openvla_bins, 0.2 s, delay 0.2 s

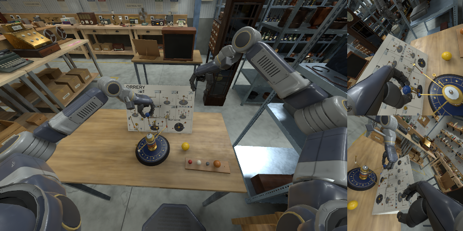R 123 -123 543, 0 69 73, -87 -36 34, 38, tips 15 20 124, 24 73 125, 6 73 125, -10 40 66, -21 39 60. L -139 -7 619, -1 68 73, -80 44 -42, 20, tips 16 -28 125, 24 -61 126, 6 -64 125, -10 -42 59, -22 -41 54. Base. Camera 1482, 0 -69 -73

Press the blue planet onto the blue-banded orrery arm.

128 128 128 128 128 128 100 128 128 128 128 128 128 128 128 128 128 128 128 128 128 128 127 129 129 128 128 128 46 128 132 129 129 125 129 128 127 129 128 128 128 128 128 128 128 128 128
